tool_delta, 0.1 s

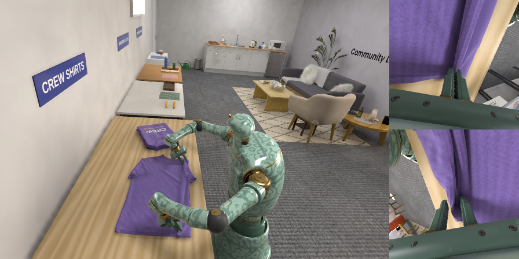R 21 965 1323, 55 84 3, -83 55 -6, 25. L 15 968 759, 52 86 3, 85 -52 6, 3. Base. Camera 1781, 4 46 88, 100 -9 0

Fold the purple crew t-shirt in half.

R500502483491499500500 L500500500500500500499 B500500500
